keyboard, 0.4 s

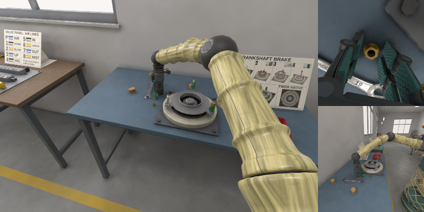R -1 587 904, 1 100 0, 19 0 -98, 35. Base. Camera 608, 0 62 78, 100 0 0

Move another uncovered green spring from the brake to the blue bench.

> r9 s1 z2
